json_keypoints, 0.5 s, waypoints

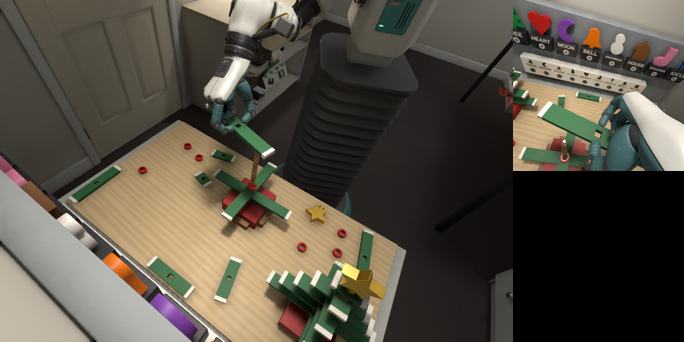R 506 -363 284, 17 33 -93, 79 -61 -7, 13, tips 18 26 107, 17 65 108, 7 45 62, -10 42 56, -22 41 51. Base. Camera 908 -302 637, -64 -1 -77, -15 98 11
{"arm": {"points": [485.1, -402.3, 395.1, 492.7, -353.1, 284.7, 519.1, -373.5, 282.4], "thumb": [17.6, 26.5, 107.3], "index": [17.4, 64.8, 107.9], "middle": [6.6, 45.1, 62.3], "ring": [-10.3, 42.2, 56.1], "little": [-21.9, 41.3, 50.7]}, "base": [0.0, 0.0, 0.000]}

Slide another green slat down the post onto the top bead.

{"arm": {"points": [494.4, -349.1, 380.8, 503.5, -306.4, 268.5, 521.6, -314.9, 268.6], "thumb": [17.7, 38.4, 102.2], "index": [19.5, 52.1, 101.6], "middle": [6.6, 45.1, 62.2], "ring": [-10.6, 42.4, 56.0], "little": [-21.1, 40.6, 51.2]}, "base": [0.0, -0.1, 0.000]}
